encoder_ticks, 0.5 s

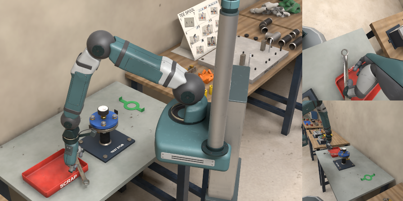R joints -6 57 106 12 -74, 500 17 89, -4 -59 -81, 19 79 -58, 18, tips 17 24 107, 17 70 108, 6 43 74. Torso joints 816. Base. Camera -112 1333 1333, 19 -81 -55, -97 -23 0
1982,2697,3255,2187,1206,18,17,24,107,17,70,108,6,43,74,816,0,0,2048

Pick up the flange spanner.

1975,2707,3214,2275,1171,18,20,25,107,17,72,109,6,43,75,816,0,0,2048
